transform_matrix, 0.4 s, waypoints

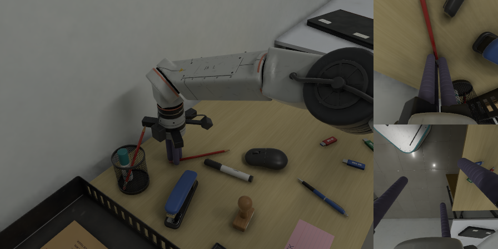R 433 34 238, 0 0 -100, 0 100 0, 116. L 682 645 12, 0 0 -100, -99 -16 0, 12. Camera 63 636 614, 78 -3 -62, -8 -100 -5
right matrix: -1.000 0.000 -0.002 0.433 0.000 1.000 -0.001 0.034 0.002 -0.001 -1.000 0.238; gripper: 0.116
left matrix: 0.163 -0.987 -0.004 0.682 -0.987 -0.163 -0.001 0.645 0.000 0.004 -1.000 0.012; gripper: 0.012

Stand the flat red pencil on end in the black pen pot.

right matrix: -1.000 0.000 -0.002 0.434 0.000 1.000 0.000 0.035 0.002 0.000 -1.000 0.238
left matrix: 0.164 -0.987 -0.002 0.687 -0.987 -0.164 0.000 0.646 0.000 0.002 -1.000 0.051; gripper: 0.010
